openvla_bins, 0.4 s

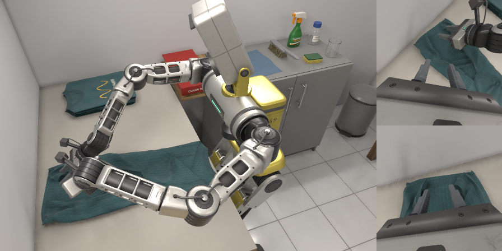R -462 189 1104, -70 64 30, -29 -65 70, 47. L -335 184 921, -43 32 84, 67 -51 54, 44. Base. Camera 1748, -1 -73 -68

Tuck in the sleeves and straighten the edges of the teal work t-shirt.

115 163 149 127 130 138 109 128 128 128 128 128 128 101 128 128 128
